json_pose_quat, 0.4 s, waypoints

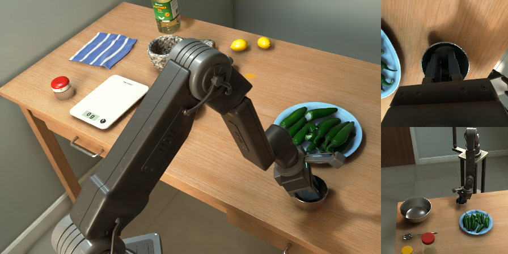R 440 196 31, 41 -12 -91, -28 -96 1, 18. Camera 182 -386 857, 2 73 -69, 98 -16 -14
{"arm": {"position": [0.440, 0.196, 0.031], "rotation": [0.034, 0.966, -0.136, 0.215], "gripper": 0.018}}

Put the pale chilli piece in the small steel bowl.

{"arm": {"rotation": [0.033, 0.966, -0.136, 0.215], "gripper": 0.033}}
